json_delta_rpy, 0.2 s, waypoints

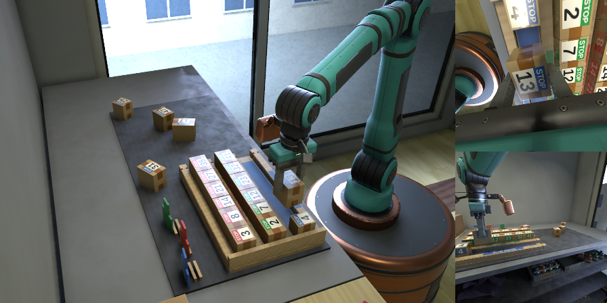R 472 428 139, 1 -1 -100, 92 39 0, 49. Camera 676 1324 852, -4 -83 -56, -100 5 0

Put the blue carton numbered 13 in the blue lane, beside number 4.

{"arm": {"position": {"x": -4.0, "y": 15.2, "z": -28.1}, "rotation": {"roll": 0.4, "pitch": 0.3, "yaw": -3.8}, "grip": 0.42}}
